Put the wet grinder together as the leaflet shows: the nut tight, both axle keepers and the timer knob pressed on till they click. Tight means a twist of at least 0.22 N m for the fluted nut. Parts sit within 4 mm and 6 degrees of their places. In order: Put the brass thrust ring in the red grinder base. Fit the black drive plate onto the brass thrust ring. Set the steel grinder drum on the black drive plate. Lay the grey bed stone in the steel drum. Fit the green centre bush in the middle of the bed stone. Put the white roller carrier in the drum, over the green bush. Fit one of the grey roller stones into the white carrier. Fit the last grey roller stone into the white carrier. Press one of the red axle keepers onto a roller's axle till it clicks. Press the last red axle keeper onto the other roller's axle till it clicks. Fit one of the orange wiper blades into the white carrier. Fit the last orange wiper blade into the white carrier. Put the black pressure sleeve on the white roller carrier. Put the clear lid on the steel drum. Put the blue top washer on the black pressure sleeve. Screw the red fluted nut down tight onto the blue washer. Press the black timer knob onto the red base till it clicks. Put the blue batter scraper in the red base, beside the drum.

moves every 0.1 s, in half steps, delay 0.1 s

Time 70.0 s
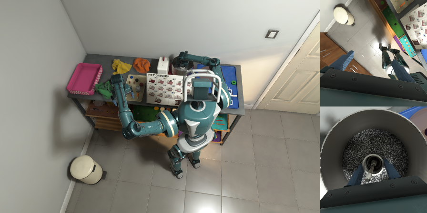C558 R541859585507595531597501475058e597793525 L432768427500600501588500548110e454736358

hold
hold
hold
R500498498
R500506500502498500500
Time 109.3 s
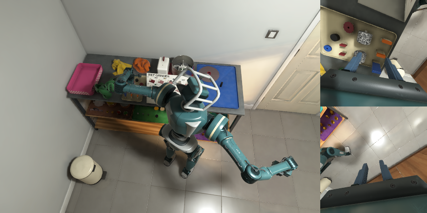C558 R684860329500600501582500443034e614786311 L425865532500600500494500400067e420776464

hold
hold
hold
hold
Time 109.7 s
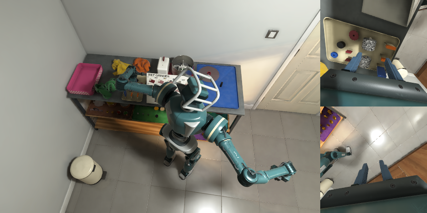C558 R681860324500600501580500441034e610786308 L428865535500600500490500400067e421776468

hold
hold
E504499
E520499
E548498
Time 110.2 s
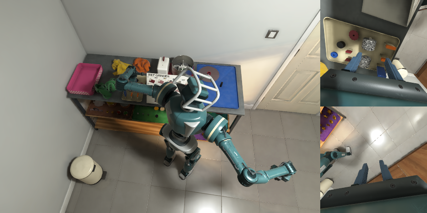C558 R681860324500600500580500440034e610786308 L428865535500600500490500400067e421776468

E581498
E613497
E638497
E654496
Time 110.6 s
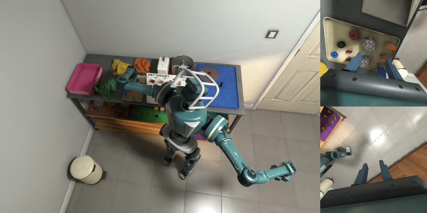C558 R681860324500600500580500440034e610786308 L428865535500600500490500400067e421776468

E660496
E656496
E642497
E619497
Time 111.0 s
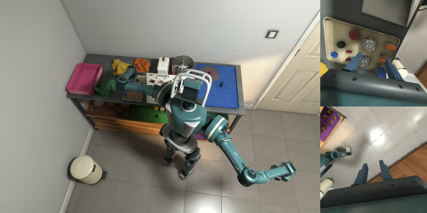C558 R681860324500600500580500440034e610786308 L428865535500600500490500400067e421776468

E589498
E554499
hold
hold
